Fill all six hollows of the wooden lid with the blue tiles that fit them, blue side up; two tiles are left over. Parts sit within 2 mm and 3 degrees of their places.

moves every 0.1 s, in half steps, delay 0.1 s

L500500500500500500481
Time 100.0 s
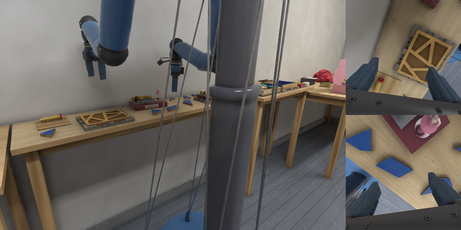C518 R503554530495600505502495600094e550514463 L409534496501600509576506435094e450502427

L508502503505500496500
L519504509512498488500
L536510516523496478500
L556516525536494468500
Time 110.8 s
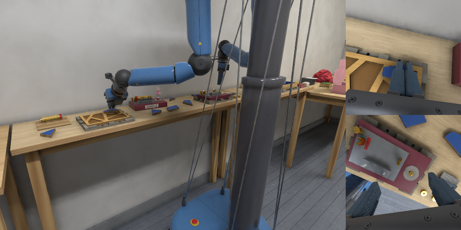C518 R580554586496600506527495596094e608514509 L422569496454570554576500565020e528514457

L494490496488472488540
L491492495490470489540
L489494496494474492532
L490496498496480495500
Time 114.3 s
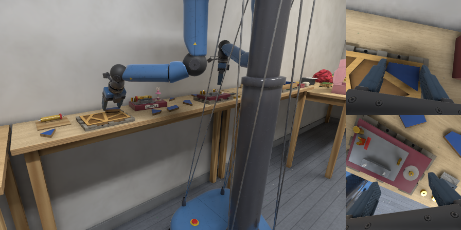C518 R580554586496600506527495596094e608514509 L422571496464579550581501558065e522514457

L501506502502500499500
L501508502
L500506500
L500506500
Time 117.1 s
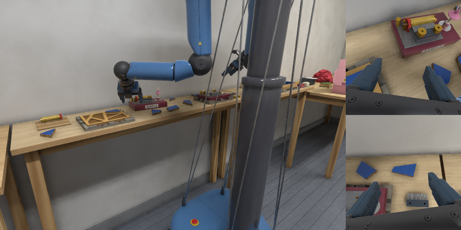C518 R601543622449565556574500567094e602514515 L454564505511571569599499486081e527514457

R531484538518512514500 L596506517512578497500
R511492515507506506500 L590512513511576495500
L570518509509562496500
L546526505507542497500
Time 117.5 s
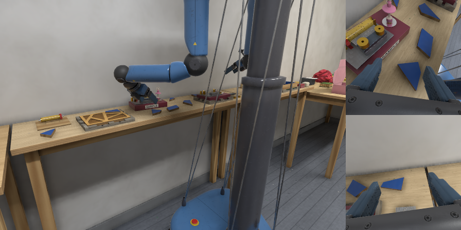C518 R606541627448557564578501563094e603514517 L473567509548566558578500437081e522514456

L525524502504524498500
L511512499
hold
hold
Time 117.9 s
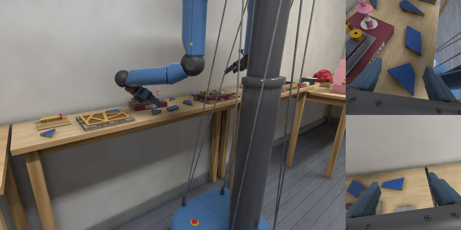C518 R605541627448557564578500563094e603514517 L477570509554564554570501429081e520514457

hold
L506516508
R500500500 L512532516
L510536513
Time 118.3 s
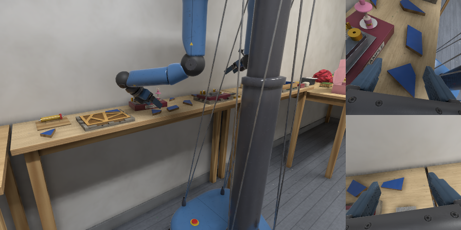C518 R605541627448557564578500563094e603514517 L478573510554564554570500429081e520514457

L505532506
L503518501500500500500
hold
hold
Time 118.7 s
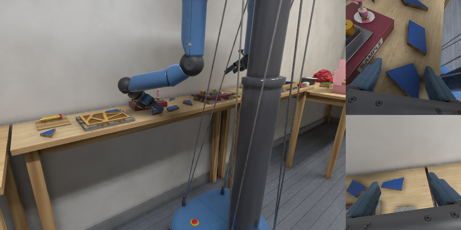C518 R605541627448557564578500563094e603514517 L479578511554564554570500429081e519514457

L500500500500500500460
L500500500500500500460
L500500500500500500460
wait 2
L500500500500500500460
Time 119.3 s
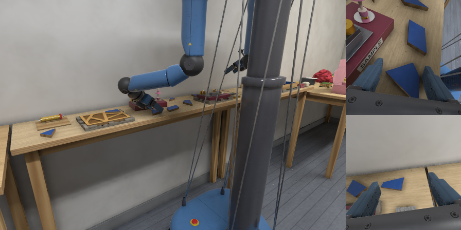C518 R605541627448557564578500563094e603514517 L479578511554564554570500429066e519515457

L500500500500500500490
L500500500500500500490
L500498500500500500490
L500488500
L496476497501502502500
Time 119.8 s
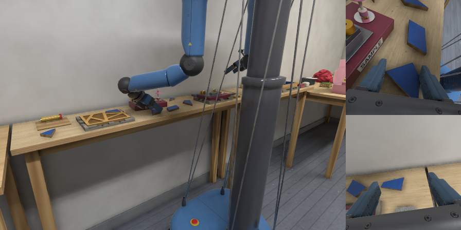C518 R605541627448557564578500563094e603514517 L479577511554564554570500429065e520514457

L477464489502508510500
L454456477503518521500
L422462461502532539500
L401474449500546553500
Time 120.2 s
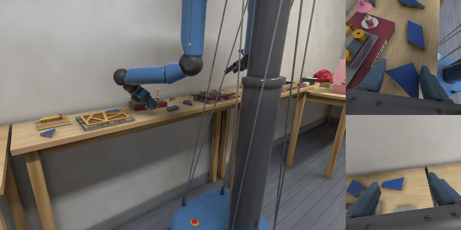C518 R606541627448557564578500563094e603514517 L469569506549573548559513420065e516515458

L400484445495554555500
L409492447490558553500
L420496451483562548500
L427498452475564540500
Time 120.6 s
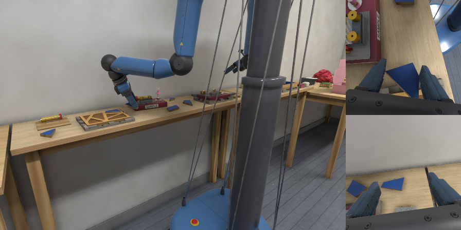C518 R605541627448557564578500563094e603514517 L449566494533591524512521403065e507514460

L435500451470566531500
L440504451466566522500
L447504452461566511500
L450504450459568502500
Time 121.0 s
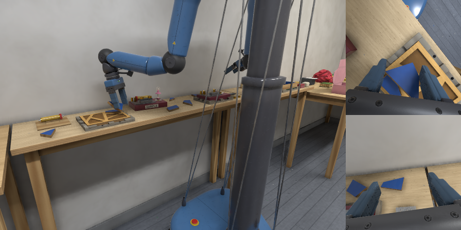C518 R605541627448557564578500563094e603514517 L435567483519597487461495408065e499513464

L454502449458566491500
L458498447459564484500
L458494442460564475500
L458494438459564468500
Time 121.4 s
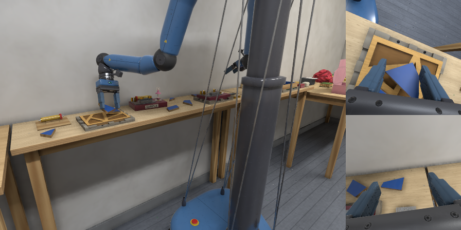C518 R605541627448557564578500563094e603514517 L426566471515585450421480442065e490510469

L457496436463562462500
L458502438468558460500
L466516452476544467500
L479526470486526480500
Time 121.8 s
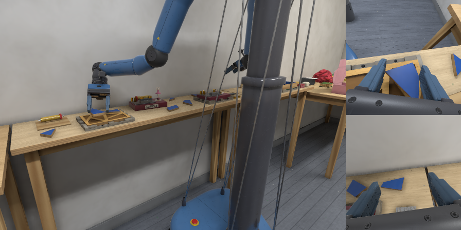C518 R605541627448557564578500563094e603514517 L417567459511567426402496482065e482506472

L491522486495512489500
L498510496
L500504500
L500502500
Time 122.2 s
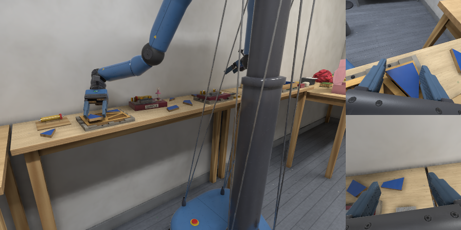C518 R605541627448557564578500563094e603514517 L416570457510564424401501488065e479505473

hold
hold
L500506500499500503500
L501512502
L501510502
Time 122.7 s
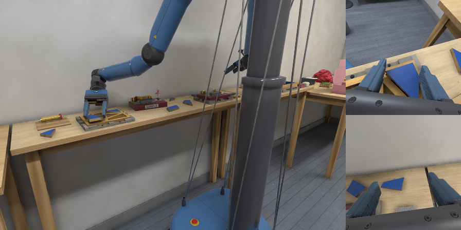C518 R605541627448557564578500563094e603514517 L416571457509564424401499488065e479505473

L500506500
L500506500
L500506500
L500506500
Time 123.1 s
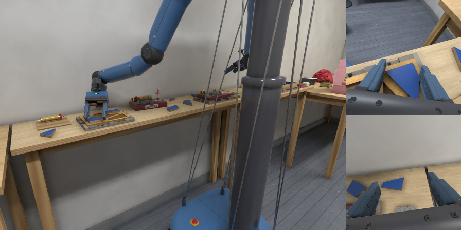C518 R605541627448557564578500563094e603514517 L416573457509564424401499487065e478504474

L500506500
hold
hold
L500502500500500500510
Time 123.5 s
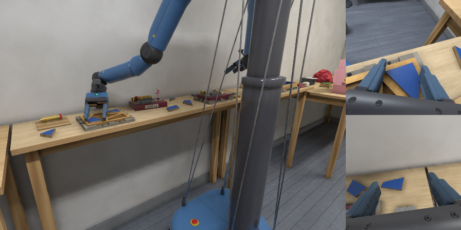C518 R606541627448557564578500563094e603514517 L416574457509564424401499488065e478504474

hold
hold
hold
hold
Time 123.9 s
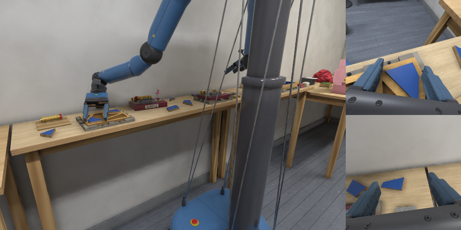C518 R605541627448557564578500563094e603514517 L416574457509564424401500488075e478504474

L502490499
L502478499500502500500
L505464506498508501500
L514452520498518501500
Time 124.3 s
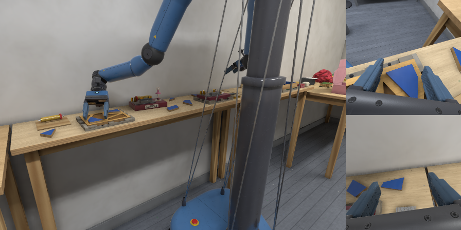C518 R605541627448557564578500563094e603514517 L416569458507564423400500490075e481506473

L532454545498540501500
L551460567496560502500
L565470578497570499500
L570480580498576496500
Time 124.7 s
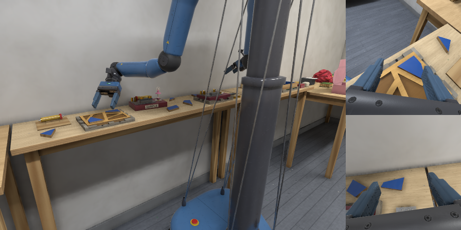C518 R605541627448557564578500563094e603514517 L426561471476563426405499530075e504513467

L569488578499578494500
L569492576498578492500
L569496576498580492500
L569498576499580489500
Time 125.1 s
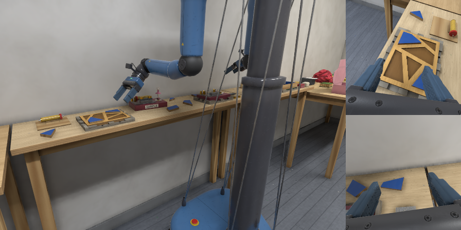C518 R605541627448557564578500563094e603514517 L441558488442565451438504578075e521514452

L572498575499580489500
L574498574499580489500
L577498575500580491500
L579498576500580491500
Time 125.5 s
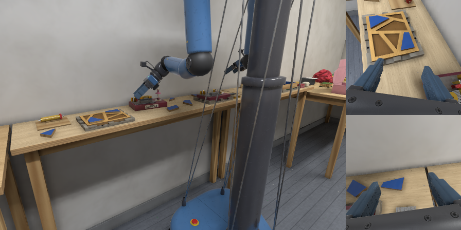C518 R605541627448557564578500563094e603514517 L457558505429569490494507600075e525511435

L585498578500580491500
L590498579501580493500
L596500583502580495500
R500500500 L601500585505578496500
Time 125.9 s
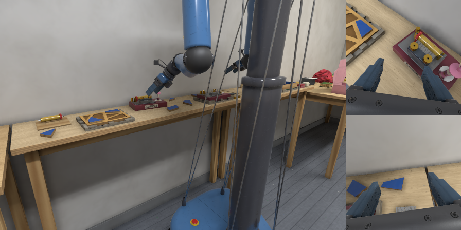C518 R605541627448557564578500563094e603514517 L477557522439573531551507586075e520508424

L609502588506578495500
L615504590509578496500
L619510590512574497500
L619516586514568498500
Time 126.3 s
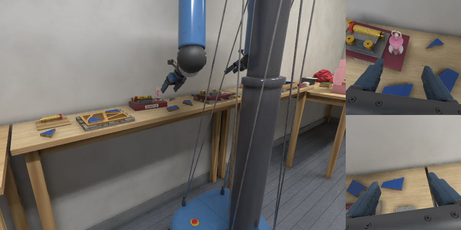C518 R605541627448557564578500563094e603514517 L501558541467571563589501545075e515508425

L614530579513562500500
L601542570512552501500
L568548546509534500500
L534546522504518500500
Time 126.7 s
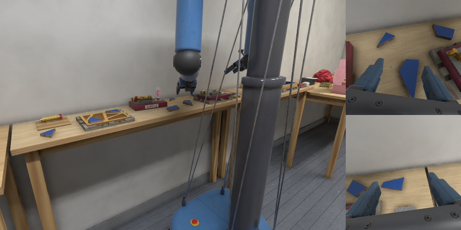C518 R605541627448557564578500563094e603514517 L521566556492565576600500510075e513511434

L514528507
L504508500
hold
hold
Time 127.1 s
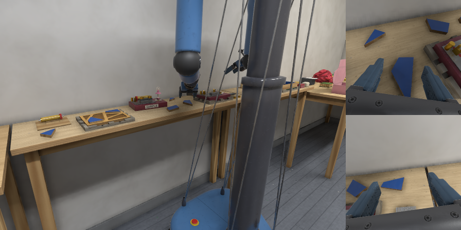C518 R605541626448557564578500563094e603514517 L523570556495564576600500506075e513512435

L501516511500502500490
L500534520
L500538515
L501532506
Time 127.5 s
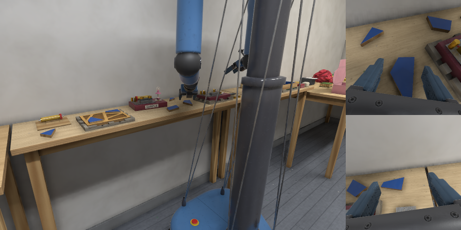C518 R605541627448557564578500563094e603514517 L523575559495564577600500506075e514513439

L500518500
hold
hold
hold
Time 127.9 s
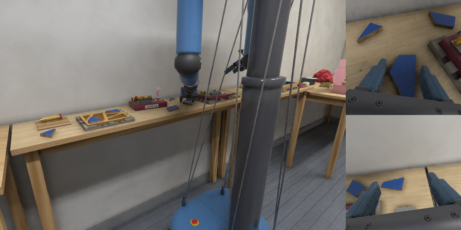C518 R605541626448557564578500563094e603514517 L523578559495564577600500506065e514513440

hold
L500500500500500500460
L500500500500500500460
L500500500500500500460
hold
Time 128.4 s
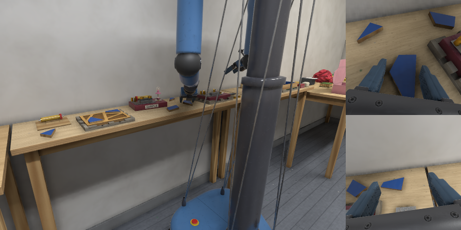C518 R605541627448557564578500563094e603514517 L523578559495564576600500506060e514513440

L500500500500500500460
L500500500500500500490
L500498500500500500490
L500488500500500500490
L500474500501498497500
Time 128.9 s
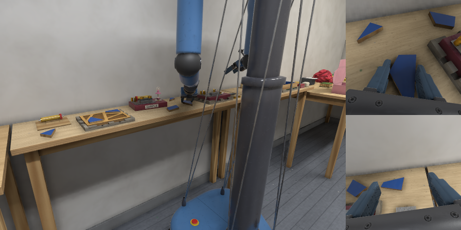C518 R605541627448557564578500563094e603514517 L523577559495564576600500506050e514513440

L490452498499488489500
L477430493499476478500
L459416488500456458500
L444414484501440440500
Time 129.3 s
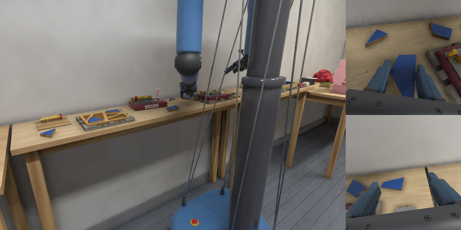C518 R605541627448557564578500563094e603514517 L519565558494565576597487519050e515512435

L439424482503432435500
L440434480505430434500
L441444477506430433500
L441452477506430433500
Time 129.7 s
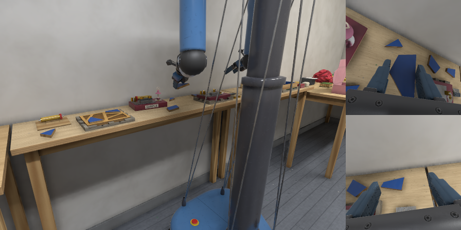C518 R605541627448557564578500563094e603514517 L506549554489568573558445560050e520510431

L441462477507430435500
L440470475507430435500
L442476474507430435500
L441480472508430437500
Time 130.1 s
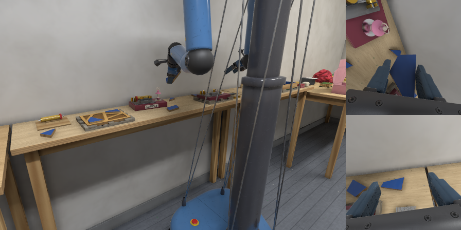C518 R605541627448557564578500563094e603514517 L493541548486570570487428569050e526510432

L440486471508428437500
L439492469509426439500
L438498467509426439500
L437502465509426439500
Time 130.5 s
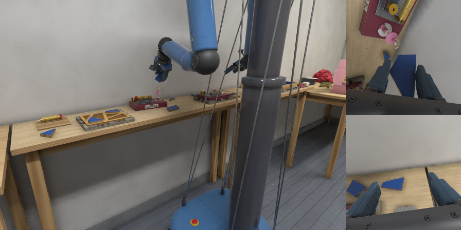C518 R605541627448557564578500563094e603514517 L480538541483573566424447538050e531511436

L435504464510426440500
L436508461511424442500
L436510457511424442500
L436512457511424442500
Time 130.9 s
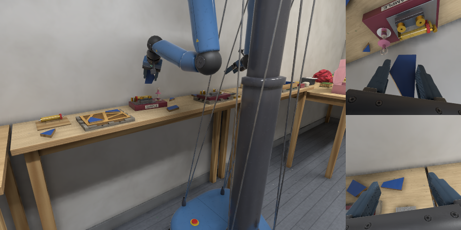C518 R605541627448557564578500563094e603514517 L466540533480576562402488483050e533512443

L435514455513424443500
L437514454514424445500
L439516454516424444500
L440516453516424444500
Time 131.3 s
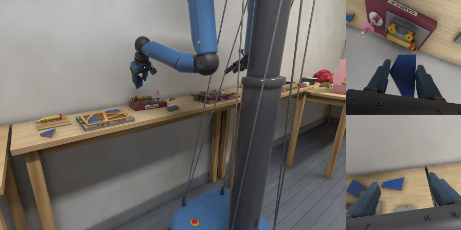C518 R605541627448557564578500563094e603514517 L452543523480578559432532434050e531513450

L441518450519424445500
L444518451520424444500
L446518450523424445500
L445520448523424445500
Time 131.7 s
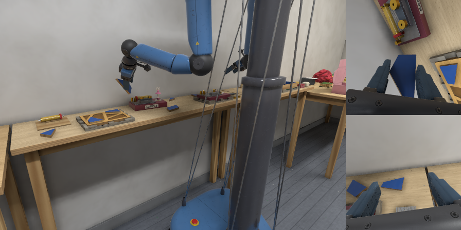C518 R605541627448557564578500563094e603514517 L439547512480578559498560420050e526514455

L447522447525426444500
L449522447527426443500
L449522447527426445500
L451526446527428445500
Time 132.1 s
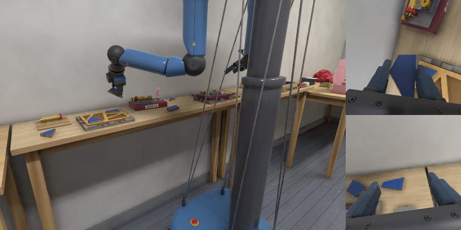C518 R605541627448557564578500563094e603514517 L427552500478575563564559451050e518515457

L451530446531430444500
L450532444534430445500
L452538443534432445500
L457544445533436447500
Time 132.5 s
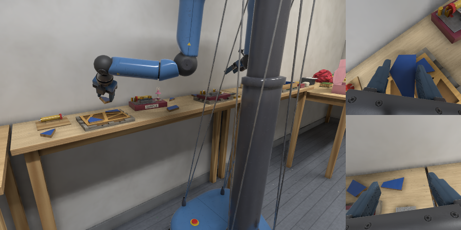C518 R605541627448557564578500563094e603514517 L416559487474569568595529507050e509514457

L471550461524452462500
L483550477514470478500
L493532490507486490500
L498514496
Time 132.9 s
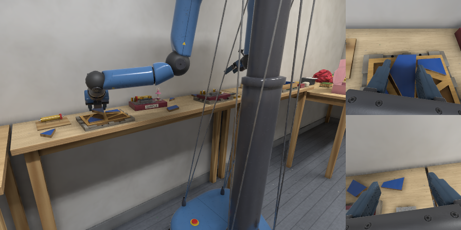C518 R605541626448557564578500563094e603514517 L410569480469564570592500540050e504514455

hold
hold
hold
L500506500500502500500
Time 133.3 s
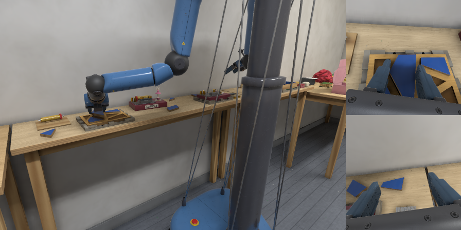C518 R605541627448557564578500563094e603514517 L410570480469564570591500540050e504514455

L500512500
L500510500
L500508500
L500506500
